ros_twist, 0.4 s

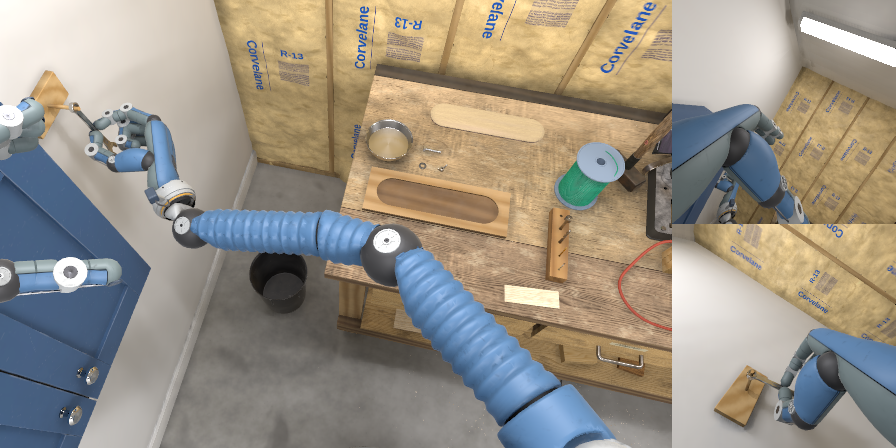R 1064 65 651, 75 66 4, 66 -75 2, 0, tips 30 58 176, 33 87 179, 11 72 101, -18 69 90. L 593 83 1102, 8 -92 -38, -97 2 -25, 154, tips 26 17 196, 37 -167 199, 7 -168 200, -22 -169 194. Camera 231 -19 1558, 37 -23 -90, -53 -85 0

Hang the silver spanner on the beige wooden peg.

right_twist: {linear: {x: 0.025, y: 0.027, z: -0.007}, angular: {x: 0.00, y: 0.00, z: 0.00}}
right_gripper: {position: 0.000}
right_thumb: {thumb_x: 0.000, thumb_y: 0.000, thumb_z: 0.000}
right_index: {index_x: 0.000, index_y: 0.000, index_z: 0.000}
right_middle: {middle_x: 0.000, middle_y: 0.000, middle_z: 0.000}
right_ring: {ring_x: 0.000, ring_y: 0.000, ring_z: 0.000}
left_twist: {linear: {x: 0.001, y: 0.001, z: 0.000}, angular: {x: 0.00, y: 0.00, z: 0.00}}
left_gripper: {position: 0.154}
left_thumb: {thumb_x: 0.000, thumb_y: 0.000, thumb_z: 0.000}
left_index: {index_x: 0.000, index_y: 0.000, index_z: 0.000}
left_middle: {middle_x: 0.000, middle_y: 0.000, middle_z: 0.000}
left_ring: {ring_x: 0.000, ring_y: 0.000, ring_z: 0.000}
